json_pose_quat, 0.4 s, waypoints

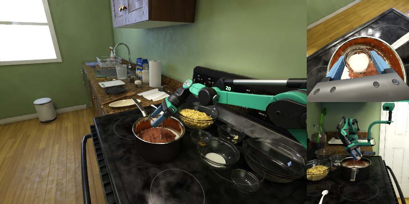R 512 68 130, 29 64 -72, 91 -41 0, 58. Camera 82 297 417, 81 -42 -40, -46 -89 0
{"arm": {"position": [0.512, 0.068, 0.130], "rotation": [0.204, -0.778, -0.502, -0.317], "gripper": 0.058}}

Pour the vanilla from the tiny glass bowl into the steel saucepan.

{"arm": {"position": [0.513, 0.070, 0.132], "rotation": [0.274, -0.724, -0.467, -0.426], "gripper": 0.049}}
